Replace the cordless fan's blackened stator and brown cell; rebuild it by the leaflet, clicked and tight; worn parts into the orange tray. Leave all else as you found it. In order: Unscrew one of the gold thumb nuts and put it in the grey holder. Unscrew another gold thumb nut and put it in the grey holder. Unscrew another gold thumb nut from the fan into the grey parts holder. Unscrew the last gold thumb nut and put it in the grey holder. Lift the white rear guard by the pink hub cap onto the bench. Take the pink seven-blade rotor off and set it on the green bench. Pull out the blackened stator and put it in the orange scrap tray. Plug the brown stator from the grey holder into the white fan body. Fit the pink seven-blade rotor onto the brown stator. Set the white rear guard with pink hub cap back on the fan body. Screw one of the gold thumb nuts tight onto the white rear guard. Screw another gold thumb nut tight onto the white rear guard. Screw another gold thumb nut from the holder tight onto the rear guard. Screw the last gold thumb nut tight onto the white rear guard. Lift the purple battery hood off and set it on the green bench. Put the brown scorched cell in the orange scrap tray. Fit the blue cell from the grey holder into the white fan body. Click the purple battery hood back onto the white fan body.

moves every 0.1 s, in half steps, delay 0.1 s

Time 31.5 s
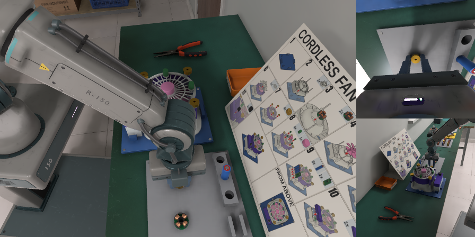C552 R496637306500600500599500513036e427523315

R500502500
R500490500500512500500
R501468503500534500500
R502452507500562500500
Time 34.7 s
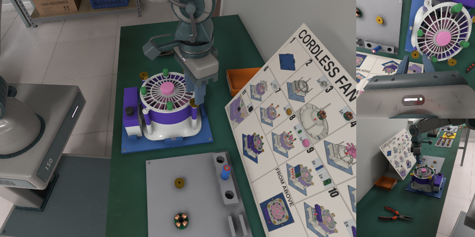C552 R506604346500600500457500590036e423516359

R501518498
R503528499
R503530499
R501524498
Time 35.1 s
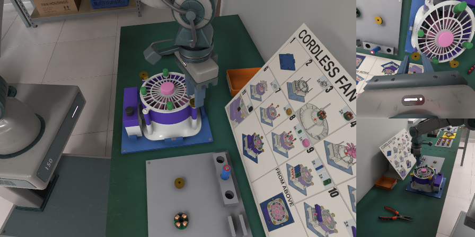C552 R506607346500600500457500590033e424517360

hold
R500502500500474500467
R500500500500426500500
R501500498500392500500
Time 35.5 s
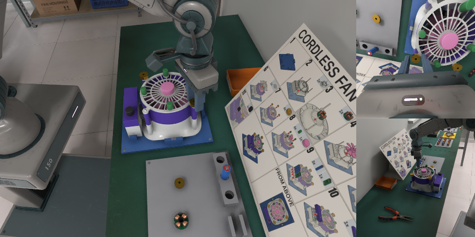C552 R506610346500600500451500587022e426518360

R501500498500378500500
R501500498499376502500
R501500496499378502500
R501502496499378502500
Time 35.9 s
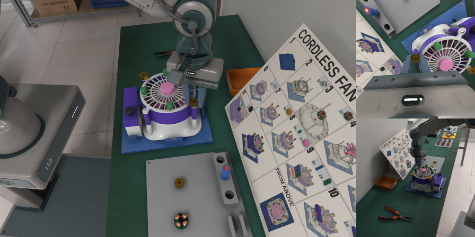C552 R506610346500600500402500522022e425516354

R501502496500378500500
R503502497499378502500
R503502497499378502500
R503502497499378502500
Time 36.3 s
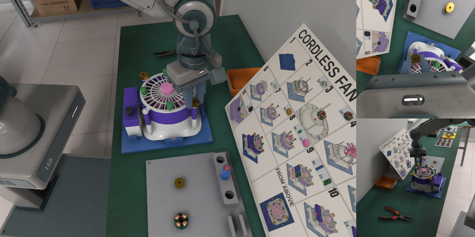C552 R506610346500600500422500438022e425516349

R503502497500378500500
R505502498500378500500
R505504498499378502500
R505504498499378502500
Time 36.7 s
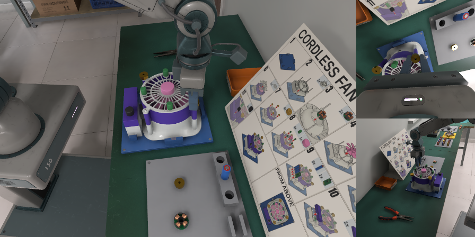C552 R506609346500600500499500400022e425516344

R505504498500378500500
R505504498500378500500
R504504499500378500500
R504504499500378500500
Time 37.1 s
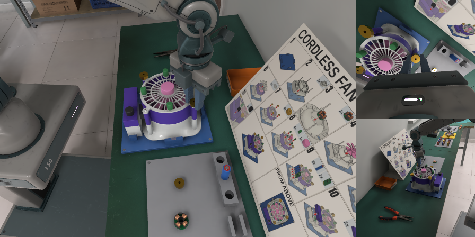C552 R506609346499600500577501436022e425516338

R503506499500378500500
R503506499499378502500
R503506499499378502500
R503506499501376503500
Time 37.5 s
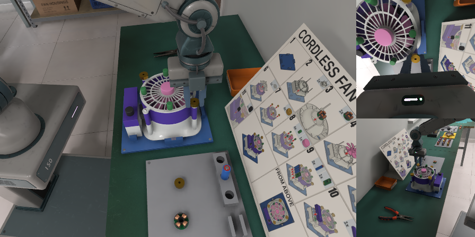C552 R506609346500600500598500520022e425517333

R501508498501376503500
R501508498499386502500
R501508498499398502500
R501508498499426502500
